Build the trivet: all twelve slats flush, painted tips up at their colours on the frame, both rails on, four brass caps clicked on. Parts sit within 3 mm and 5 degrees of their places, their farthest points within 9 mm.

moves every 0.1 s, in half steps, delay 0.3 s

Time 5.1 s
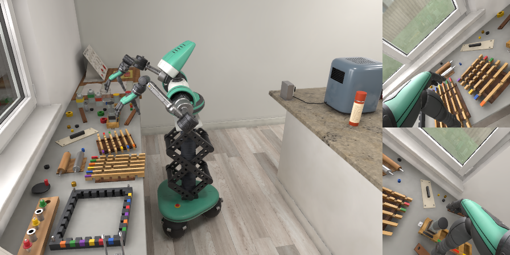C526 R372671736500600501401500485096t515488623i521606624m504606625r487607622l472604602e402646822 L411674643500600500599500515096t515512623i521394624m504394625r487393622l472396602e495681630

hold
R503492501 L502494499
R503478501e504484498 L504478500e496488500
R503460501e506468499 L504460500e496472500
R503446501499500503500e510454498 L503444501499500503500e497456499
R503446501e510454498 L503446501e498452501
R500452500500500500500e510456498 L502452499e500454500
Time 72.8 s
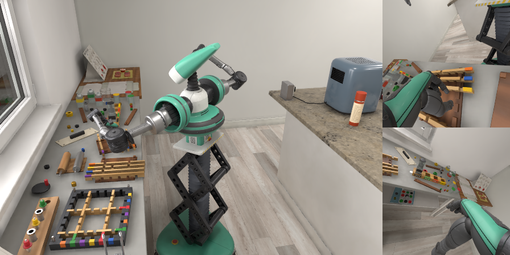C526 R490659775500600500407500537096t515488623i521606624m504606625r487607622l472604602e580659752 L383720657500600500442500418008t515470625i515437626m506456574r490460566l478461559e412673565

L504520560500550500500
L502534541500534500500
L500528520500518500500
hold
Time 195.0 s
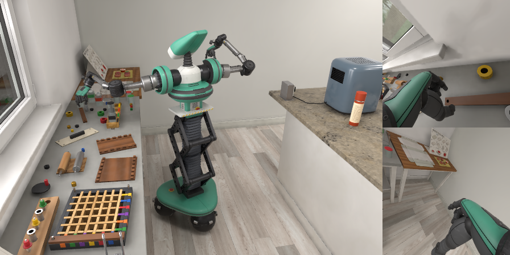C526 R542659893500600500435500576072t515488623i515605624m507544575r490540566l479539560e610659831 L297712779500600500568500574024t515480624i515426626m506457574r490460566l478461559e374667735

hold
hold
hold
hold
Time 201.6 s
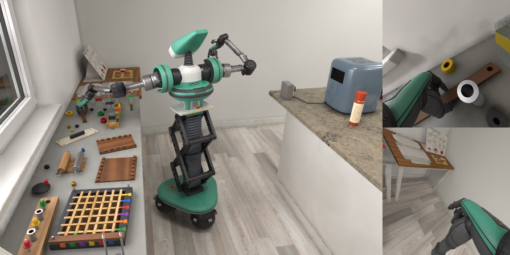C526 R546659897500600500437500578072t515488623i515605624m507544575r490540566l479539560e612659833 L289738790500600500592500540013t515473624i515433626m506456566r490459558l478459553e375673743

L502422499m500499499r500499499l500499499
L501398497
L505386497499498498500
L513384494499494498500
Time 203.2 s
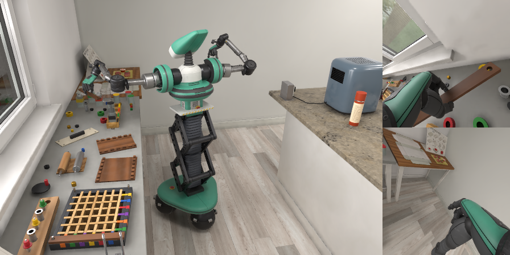C526 R546659897500600500437500578072t515488623i515605624m507544575r490540566l479539560e612659833 L311691779499600500572501569014t515473624i515433626m506455563r490458556l478458551e379656727

hold
B499501502
B496504508
B492509516
B487513524
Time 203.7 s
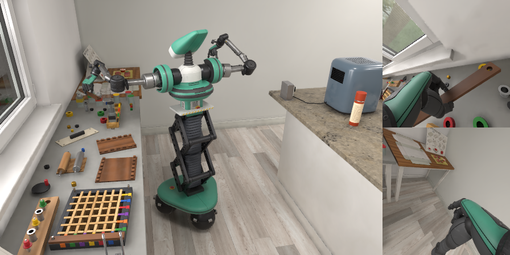C526 R546659897500600500437500578072t515488623i515605624m507544575r490540566l479539560e612659833 L311691780500600500572500569014t515473624i515433626m506455563r490458556l478458551e379657727

B483517531
B479521539
B476524545
B473526551
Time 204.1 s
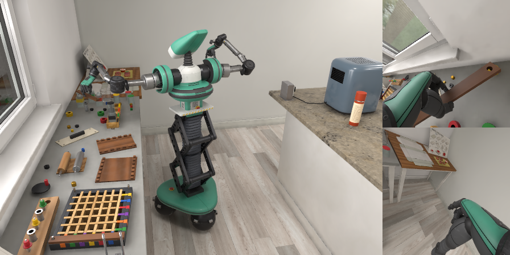C526 R540659896500600499434500575072t515488623i515605624m507544575r490540566l479539560e609659833 L310691769500600499569501572014t515473624i515433626m506455563r490458556l478458551e379657719

B470529555
B468531560
B466533564
B464534567
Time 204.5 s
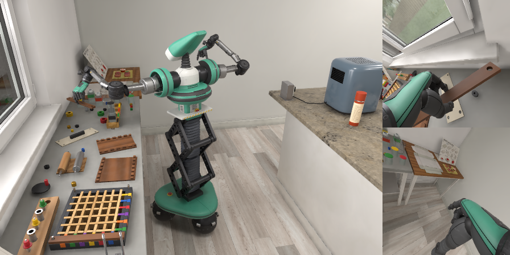C526 R521659886500600500425500566072t515488623i515605624m507544575r490540566l479539560e597659834 L309691731500600499560500580014t515473624i515433626m506455563r490458556l478458551e385657691

B463535568
B462536569
B462536569
B463535569
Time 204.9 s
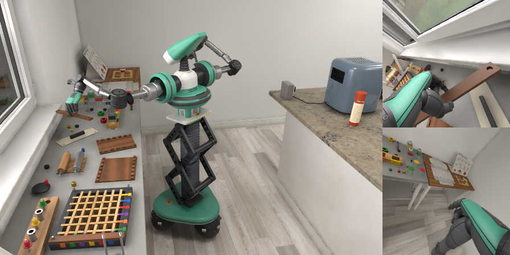C526 R496659869500600500414500551072t515488623i515605624m507544575r490540566l479539560e581659832 L317691678500600500544500590014t515473624i515433626m506455563r490458556l478458551e398657652

B464534567
B465533564
B467532560
B470529556
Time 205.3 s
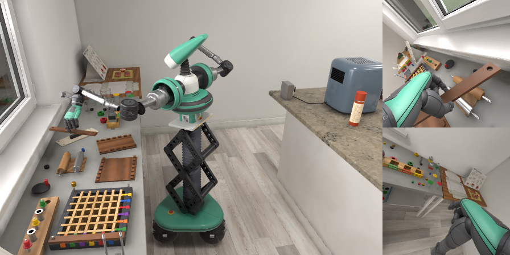C526 R473658846500600500406500533072t515488623i515605624m507544575r490540566l479539560e564659827 L336691622500600500525500597014t515473624i515433626m506455563r490458556l478458551e421657614

B473527551
B476524546
B479520539
B483516532
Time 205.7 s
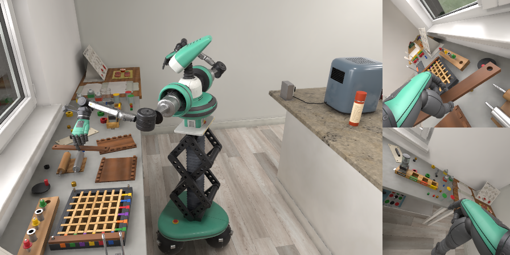C526 R458658821500600500401500516072t515488623i515605624m507544575r490540566l479539560e550659819 L363691577500600500507500600014t515473624i515433626m506455563r490458556l478458551e448657584

B487513524
B492510517
B496505509
hold
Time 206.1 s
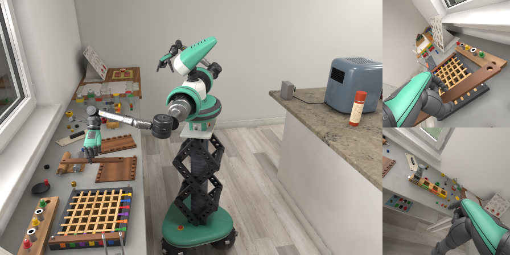C526 R450658804500600500400500504072t515488623i515605624m507544575r490540566l479539560e542659813 L384692551500600500496500600014t515473624i515433626m506455563r490458556l478458551e468657568

L497498504
hold
hold
hold
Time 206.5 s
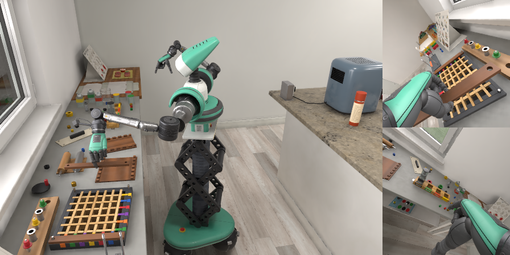C526 R448658799500600500400500501072t515488623i515605624m507544575r490540566l479539560e540659811 L391692544500600500492500600014t515473624i515433626m506455563r490458556l478458551e474657564

hold
hold
hold
hold
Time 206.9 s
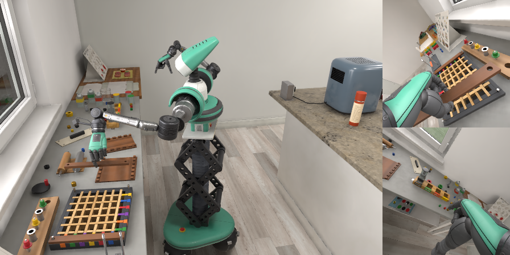C526 R448659800500600500400500501072t515488623i515605624m507544575r490540566l479539560e540659812 L391691544500600500492500600014t515473624i515433626m506455563r490458556l478458551e473657564

hold
hold
hold
hold
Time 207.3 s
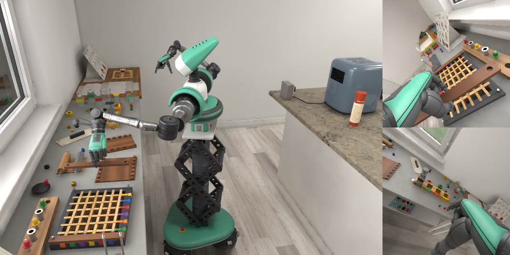C526 R448659800500600500400500501072t515488623i515605624m507544575r490540566l479539560e540659811 L390691544500600500492500600014t515473624i515433626m506455563r490458556l478458551e473657564

hold
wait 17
L499524503
L500548504
L500566504500502500500
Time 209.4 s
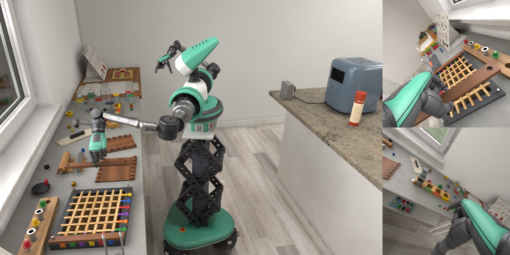C526 R448659800500600500400500501072t515488623i515605624m507544575r490540566l479539560e540659811 L390691544500600500492500600014t515473624i515433626m506455563r490458556l478458551e473657564

L498570505
L498574505
L498574505
L499568507500502500500
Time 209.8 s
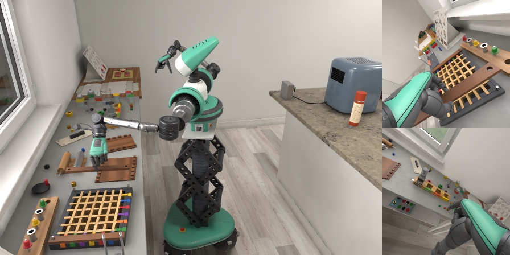C526 R448659800500600500400500501072t515488623i515605624m507544575r490540566l479539560e540659811 L390702545501600500493500600014t515473624i515433626m506455563r490458556l478458551e475657563

L498558505
L499534503
hold
hold
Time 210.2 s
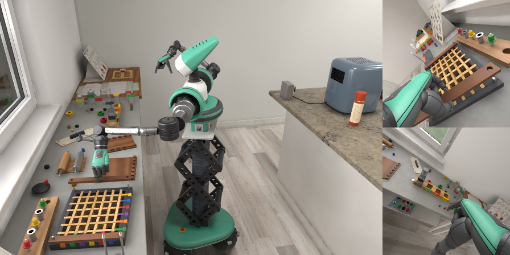C526 R448659800500600500400500501072t515488623i515605624m507544575r490540566l479539560e540659811 L390715546501600500494500600014t515473624i515433626m506455563r490458556l478458551e474658564

hold
hold
hold
hold
L502498499
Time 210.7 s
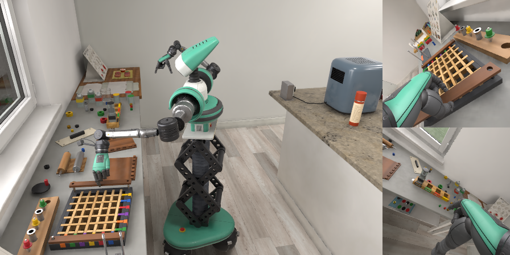C526 R448659800500600500400500501072t515488623i515605624m507544575r490540566l479539560e540659811 L390720547501600500494500600014t515473624i515433626m506455563r490458556l478458551e473659564

hold
hold
L500500500
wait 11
L500500500
L501506502499500503500
L499512503497500504500
L499512503
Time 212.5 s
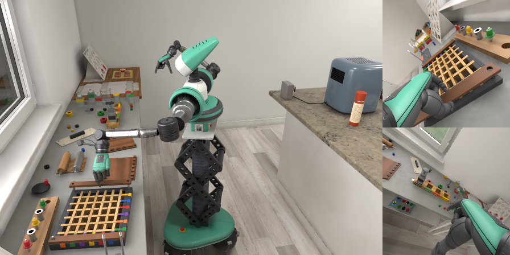C526 R448659800500600500400500501072t515488623i515605624m507544575r490540566l479539560e540659811 L390720547501600500494500600014t515473624i515433626m506455563r490458556l478458551e474658564

L499512503
L501510502
L501510502
L500508500
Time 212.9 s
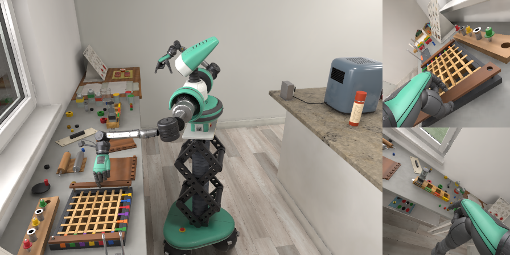C526 R448659800500600500400500501072t515488623i515605624m507544575r490540566l479539560e540659811 L390722547499600499494501600014t515473624i515433626m506455563r490458556l478458551e474659564

L500508500
hold
hold
hold
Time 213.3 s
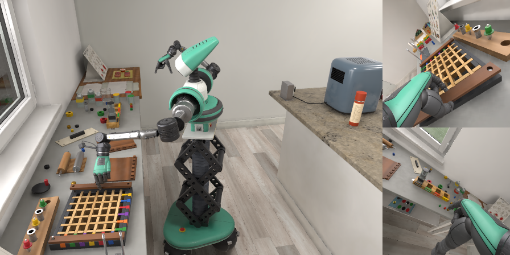C526 R448659800500600500400500501072t515488623i515605624m507544575r490540566l479539560e540659811 L390724547499600499494501600014t515473624i515433626m506455563r490458556l478458551e473659564

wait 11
L500500500
L500504500
L500510500
L500512500
L500510500
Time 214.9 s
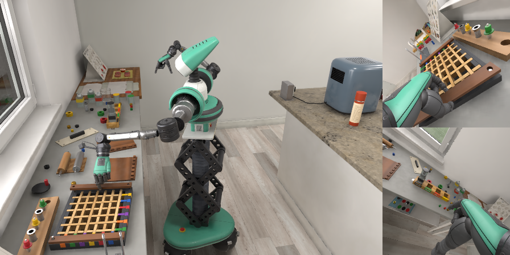C526 R448659800500600500400500501072t515488623i515605624m507544575r490540566l479539560e540659811 L390725547499600499494501600014t515473624i515433626m506455563r490458556l478458551e473659564

L500510500
L500512500
L500512500
L500510500
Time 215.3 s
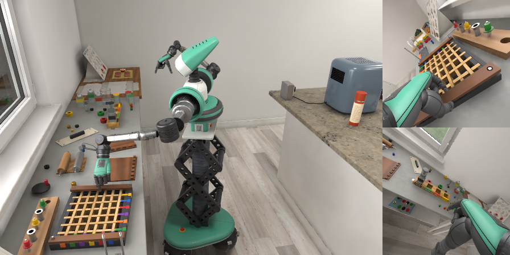C526 R448659800500600500400500501072t515488623i515605624m507544575r490540566l479539560e540659811 L390727547499600499494501600014t515473624i515433626m506455563r490458556l478458551e473660564

hold
hold
hold
hold
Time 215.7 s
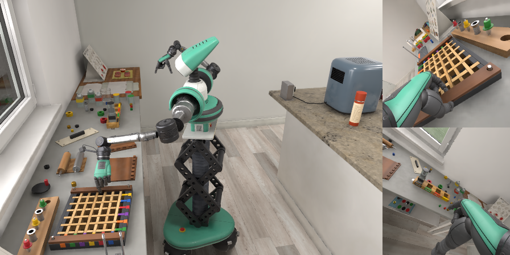C526 R448659800500600500400500501072t515488623i515605624m507544575r490540566l479539560e540659811 L390729547499600499494501600014t515473624i515433626m506455563r490458556l478458551e472660564

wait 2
L500500500t501489497i501511497r499499499
L500498500t501495499i501505499r500499500
Lt500501500i501500500r500501500
L500496500t500501500i500499500r500501500
L500486500t500502500i500498500
L496470502500504500500t500502500i500498500
L481458511500516500500t500504500i500497500
L462456522501532497500t500505500i500495500m500501505r500502503l501502503
L438468533501548497500m500502507r500501506l500501503
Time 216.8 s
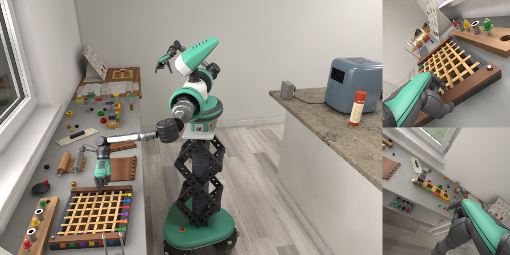C526 R448659800500600500400500501072t515488623i515605624m507544575r490540566l479539560e540659811 L390728547499600499494501600017t515475624i515431626m506455563r490458556l478458551e473660564

L424488540502560499500m500501507r500501505l500501504
L417498544500564500500m500500506l500501502
L417500544500566500500t500501500r500500502l500500502
L417500544500566500500r500500502l501502503
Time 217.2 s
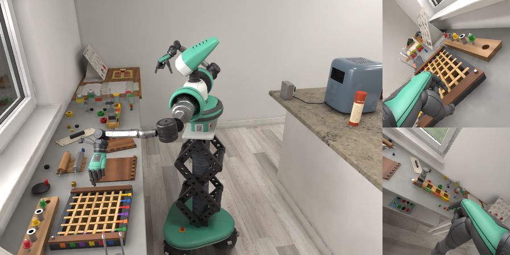C526 R448659800500600500400500501072t515488623i515605624m507544575r490540566l479539560e540659811 L383720551500600500515500599023t515479624i515426626m506457567r490460559l478459553e471660564

L419502544501564502500m500500501r500500502
L419510544501564502500i500501500r500500502l501501503
L424520540501560502500r500500502e460524523
L448542526499540503500r500500502e469520519
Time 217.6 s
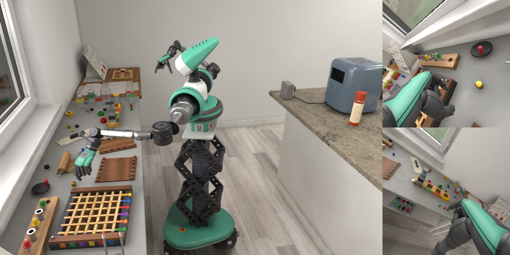C526 R448659800500600500400500501072t515488623i515605624m507544575r490540566l479539560e540659811 L365720560501600500558500581025t515480624i515425626m506457573r490460563l478460557e465666567

L475556512499518503500
L495544503500506500500
hold
hold
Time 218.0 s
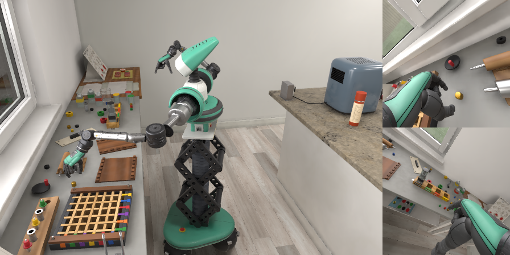C526 R448659800500600500400500501072t515488623i515605624m507544575r490540566l479539560e540659811 L351724569500600500585500552024t515480624i515426626m506457574r490460566l479461559e457671571

hold
hold
hold
hold
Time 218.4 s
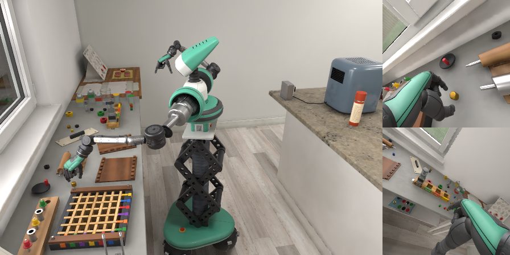C526 R448659800500600500400500501072t515488623i515605624m507544575r490540566l479539560e540659811 L350730569500600500587500550024t515480624i515426626m506457574r490460566l479461559e457673572

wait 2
L491512500
L484524499
L487528500
L493524499
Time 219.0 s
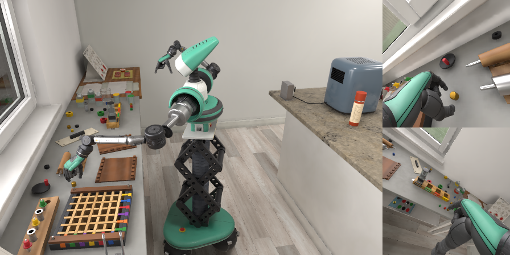C526 R448659800500600500400500501072t515488623i515605624m507544575r490540566l479539560e540659811 L350730569500600500586500550024t515480624i515426626m506457574r490460566l479461559e457673572

L499522498
L502518499
hold
L500502500
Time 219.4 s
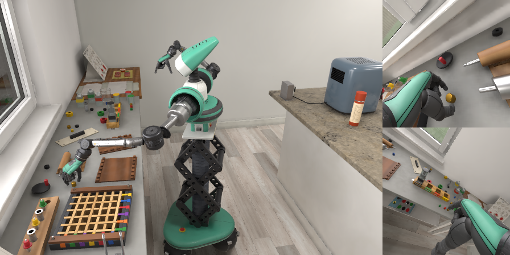C526 R448659800500600500400500501072t515488623i515605624m507544575r490540566l479539560e540659811 L347735569500600500586500550024t515480624i515426626m506457574r490460566l479461559e454675575

hold
L500500500
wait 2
Lt500495500i500506500
hold
Lt500495500i500507500
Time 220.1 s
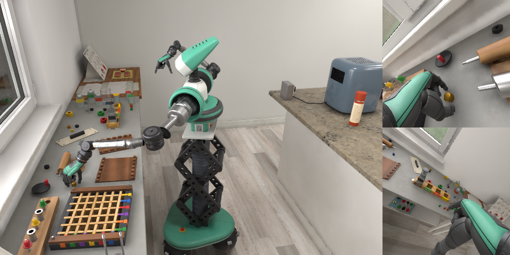C526 R448659800500600500400500501072t515488623i515605624m507544575r490540566l479539560e540659811 L348737569500600500586500550024t515480624i515426626m506457574r490460566l479461559e454676575

Lt500496500i500507500
Lt500496500i500507500
Lt500496500i500507500
Lt500495500
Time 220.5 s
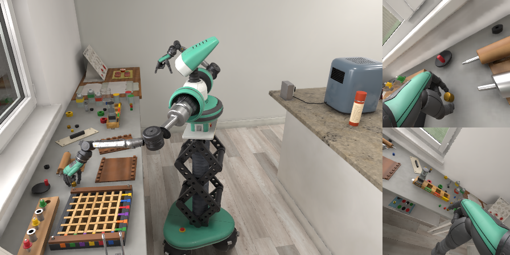C526 R448659800500600500400500501072t515488623i515605624m507544575r490540566l479539560e540659811 L348737569500600500586500550016t515475624i515433626m506457574r490460566l479461559e454676575

Lt500497499i500505498
Lt501493498i502509497m500500498r500500498l500499498
Lt501490497i502511496m500500497r500500497l501500497
Li502509497m500500497r500500497l501500497
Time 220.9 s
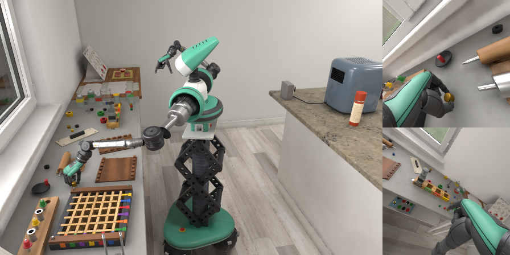C526 R448659800500600500400500501072t515488623i515605624m507544575r490540566l479539560e540659811 L348737569500600500586500550011t515473625i515438627m506457574r490460566l479461559e454676575

Lt500489497i501510497m500500497r500500497l501500497
Lt500490498m500500497r500500497
Lm500500497r500500497l500500498
L500492500m500500497r500500497l500500498
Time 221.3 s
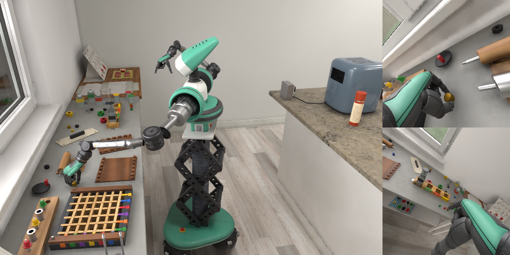C526 R448659800500600500400500501072t515488623i515605624m507544575r490540566l479539560e540659811 L348737569500600500586500550010t515472624i516439626m507457571r490460563l479461556e454676575

L500478500
L502454495m500500497r500499497l500499498
L508432485501502502500
L516426468
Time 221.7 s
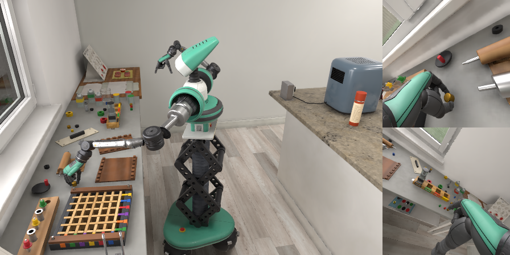C526 R448659800500600500400500501072t515488623i515605624m507544575r490540566l479539560e540659811 L348736569500600500586500550010t515472624i515439626m507456567r490460559l479461554e454676575

L526440448500504500500m500499498r499499499l500499499
L530460433500506500500
L532478427500508500500
L529488431502506499500r500498499l500499499
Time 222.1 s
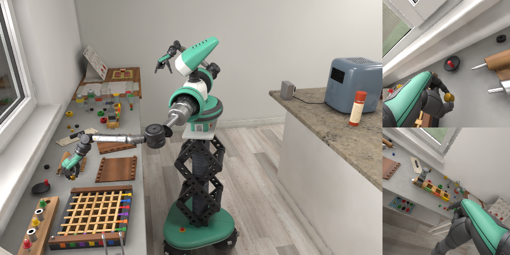C526 R448659800500600500400500501072t515488623i515605624m507544575r490540566l479539560e540659811 L351722562499600500587501549010t515472624i515439626m507456564r490459557l479459552e458670571

L528494438500506500500
L521496455500504500500
L511498477
hold
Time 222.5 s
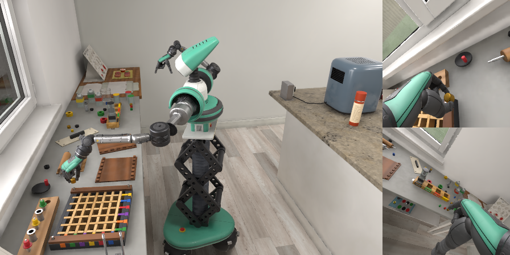C526 R448659800500600500400500501072t515488623i515605624m507544575r490540566l479539560e540659811 L356719549500600500589500545010t515472624i515439626m507455563r490458556l478458551e463667568

hold
hold
hold
hold
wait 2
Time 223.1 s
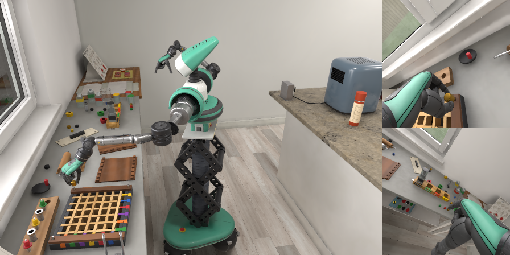C526 R448659800500600500400500501072t515488623i515605624m507544575r490540566l479539560e540659811 L358719545500600500590500544010t515472624i515439626m507455563r490457556l478458550e465666567

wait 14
L499508498
L498518496
L496518497
L497510499
L499506498
L501506497
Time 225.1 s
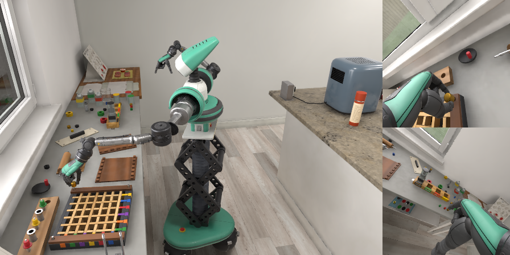C526 R448659800500600500400500501072t515488623i515605624m507544575r490540566l479539560e540659811 L358721545500600500590500544010t515472624i515439626m507455563r490457556l478458550e465666567

L502510499
L500514500
L500512500
L500504500
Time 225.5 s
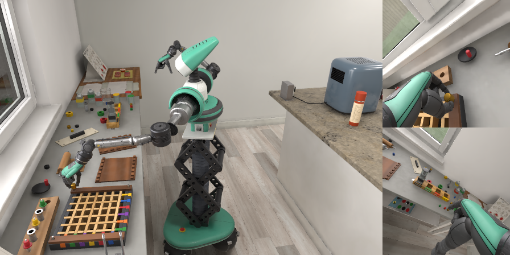C526 R448659800500600500400500501072t515488623i515605624m507544575r490540566l479539560e540659811 L358723544500600500590500544010t515472624i515439626m507455563r490457556l478458550e464667568

hold
hold
hold
L500500500t501494499i501506499
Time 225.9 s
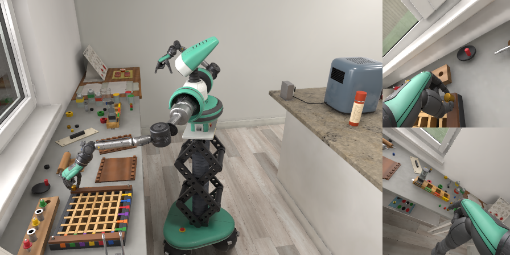C526 R448659800500600500400500501072t515488623i515605624m507544575r490540566l479539560e540659811 L358725544500600500590500544010t515472624i515439626m507455563r490457556l478458550e464668568

L500502500t500499500i500501500
Lt500501500i500499500
L500498500t500501500
L500488500t500502500i500498500
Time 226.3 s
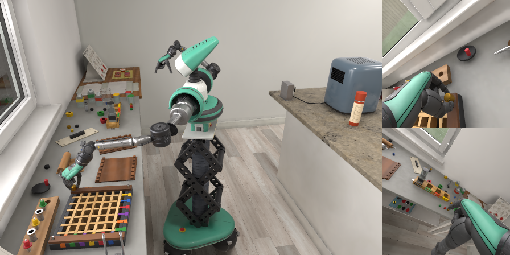C526 R448659800500600500400500501072t515488623i515605624m507544575r490540566l479539560e540659811 L358725544500600500590500544011t515473624i515439626m507455563r490457556l478458550e464668568

L500478500t500503500i500498500
L504474500t500504500i500494500m500500502r500501502l500501502
L508476503t500502500m500503504r500501504l500501503
Lt500499500m500501507r500503505l501502506
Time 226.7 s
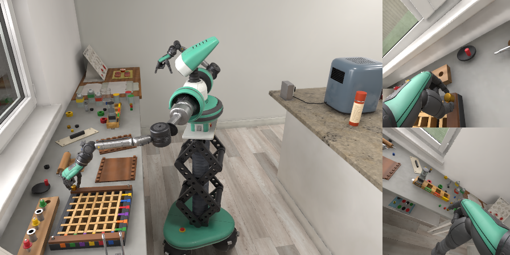C526 R448659800500600500400500501072t515488623i515605624m507544575r490540566l479539560e540659811 L358724544500600500590500544014t515475625i515437626m507455563r490457556l478458550e464667568

Lt500498500m500500506r500501506l501501503
L500500500m499499506r500500504l500500502
Lm499499503r500499503l500500502
Lt500499500m500500502r500500502
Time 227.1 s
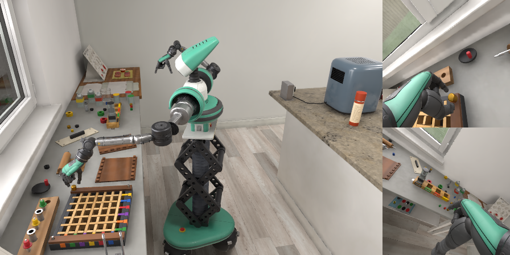C526 R448659800500600500400500501072t515488623i515605624m507544575r490540566l479539560e540659811 L359720545499600500590501544018t515477625i515431626m507457568r490459560l478459554e465666567

Lt500498500i500504500m500500502r500501502l501501503
Lt500494500i500507500r500501502
L500500500i500508500
L499502498t499495499i500508499
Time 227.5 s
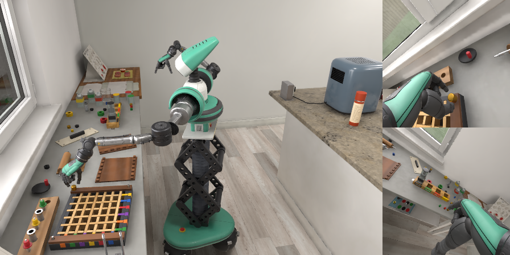C526 R448659800500600500400500501072t515488623i515605624m507544575r490540566l479539560e540659811 L358720545500600500590500544017t515475625i515431626m506456573r490459564l478460557e465666567

Lt500495500i501508500
L500502500t500496500i501507500
Lt500496500i501507499
L501502502t500495500i501506499
